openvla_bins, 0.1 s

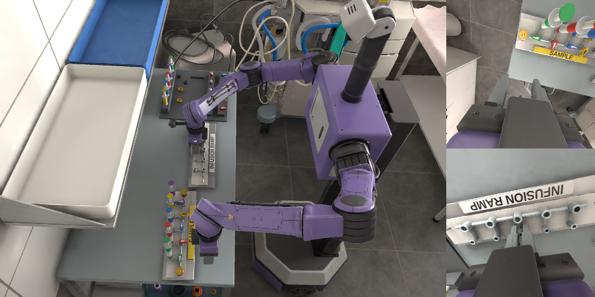R -109 3 1444, -4 64 77, 1 77 -64, 11. L -43 298 1041, -4 63 78, -5 -78 63, 50. Camera 1159, 4 -63 -78

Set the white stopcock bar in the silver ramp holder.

128 128 128 128 128 128 0 128 128 128 128 128 128 135
